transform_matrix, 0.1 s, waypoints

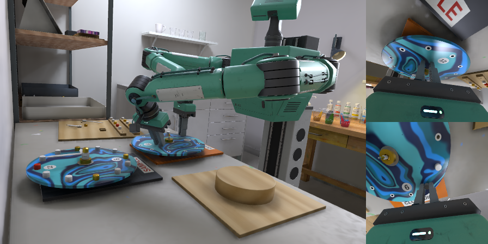R 450 -46 53, 0 1 -100, -8 -100 -1, 12. L 594 46 52, -47 -27 -84, 50 -87 0, 13. Base. Camera 962 799 292, -51 -84 -19, -86 50 8
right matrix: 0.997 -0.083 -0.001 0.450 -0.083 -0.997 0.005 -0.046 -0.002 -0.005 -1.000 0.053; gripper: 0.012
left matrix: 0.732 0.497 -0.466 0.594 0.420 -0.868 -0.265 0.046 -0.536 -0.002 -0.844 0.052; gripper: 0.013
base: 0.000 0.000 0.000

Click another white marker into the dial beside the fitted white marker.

right matrix: 0.997 -0.083 -0.001 0.450 -0.083 -0.997 0.004 -0.047 -0.001 -0.004 -1.000 0.051; gripper: 0.025
left matrix: 0.735 0.497 -0.461 0.594 0.420 -0.868 -0.265 0.046 -0.532 0.001 -0.847 0.045
base: 0.000 0.000 -0.001
